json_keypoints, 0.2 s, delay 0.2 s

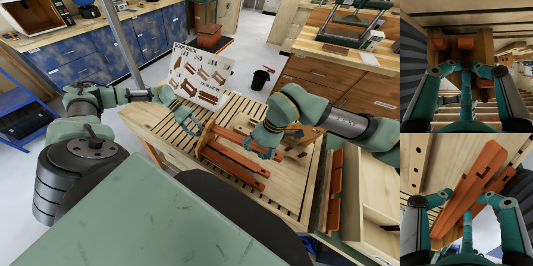R 422 11 160, 7 0 -100, -100 3 -7, 41, tips 0 -35 147, 20 15 144, -20 15 144. L 406 262 94, 1 -84 -54, 88 26 -39, 8, tips 0 13 146, 12 -7 147, -7 -4 145. Base. Camera 87 44 616, 48 33 -81, 57 -82 0
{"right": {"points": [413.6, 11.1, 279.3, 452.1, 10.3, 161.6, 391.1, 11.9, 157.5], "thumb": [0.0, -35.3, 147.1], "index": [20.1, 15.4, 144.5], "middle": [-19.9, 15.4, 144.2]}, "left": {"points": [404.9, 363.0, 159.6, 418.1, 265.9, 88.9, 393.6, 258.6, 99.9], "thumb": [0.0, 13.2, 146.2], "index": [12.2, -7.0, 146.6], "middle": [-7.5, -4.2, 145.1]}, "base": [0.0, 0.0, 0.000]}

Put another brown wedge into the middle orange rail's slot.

{"right": {"points": [413.3, 11.3, 280.0, 444.5, 10.7, 161.9, 398.4, 11.9, 158.7], "thumb": [0.0, -20.8, 143.1], "index": [18.1, 4.6, 141.6], "middle": [-20.8, 7.6, 143.1]}, "left": {"points": [407.1, 355.0, 164.6, 415.5, 261.3, 89.4, 398.0, 255.6, 97.3], "thumb": [1.0, 5.7, 143.2], "index": [3.6, 0.6, 141.5], "middle": [-0.3, -0.2, 141.0]}, "base": [0.1, 0.1, 0.000]}
